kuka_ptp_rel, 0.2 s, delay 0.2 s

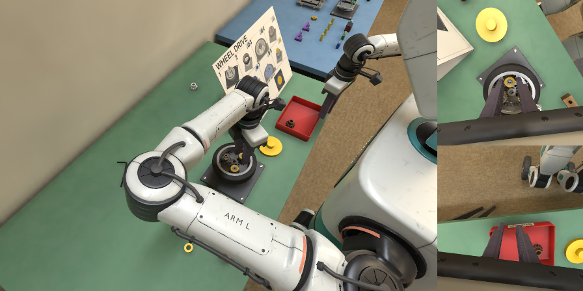R joints 81 80 -84 134 -93 89 -124, 314 -310 64, 0 0 -100, 2 100 0, 28. L joints 102 24 -101 108 -82 81 -24, 394 57 91, 0 0 -100, -96 29 0, 29. Torso joints 335. Base. Camera 159 397 730, 40 -41 -82, -71 -70 0

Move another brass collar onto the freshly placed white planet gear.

L: GRIP(0.0)
